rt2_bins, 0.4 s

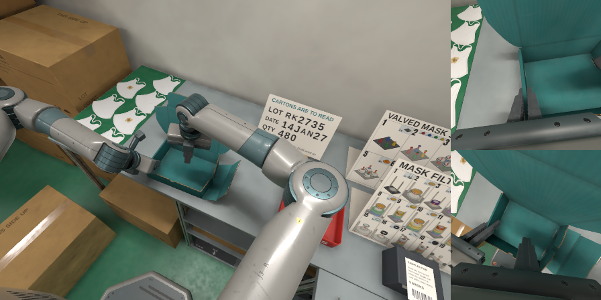R 600 22 113, 2 16 -99, 37 -92 -14, 0. L 577 160 26, 54 2 -84, 4 -100 0, 8. Base. Camera 245 -236 750, 57 19 -80, 41 -91 7

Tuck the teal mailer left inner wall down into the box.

0 143 192 125 134 134 90 255 128 128 128 128 128 128 247 128 128 128
